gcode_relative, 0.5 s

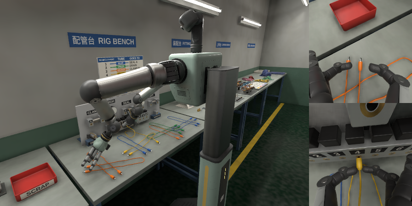R 589 128 55, 66 -1 -75, -2 -100 -1, 9, tips 0 -16 129, 23 103 128, 0 11 131, -23 102 129. L 397 545 55, 28 62 -74, 84 -53 -13, 36, tips 0 28 129, 23 -102 130, 0 -26 131, -23 -102 130. Base. Camera -454 863 637, 67 -68 -29, -72 -70 -2

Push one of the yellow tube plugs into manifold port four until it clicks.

T1 G91 G1 X-5.6 Y-3.4 Z-2.9 A0.0 B0.0 C0.0 S18.7
T1 M100 (thumb) 0.0 -3.5 0.1
T1 M100 (middle) 0.0 4.9 0.1
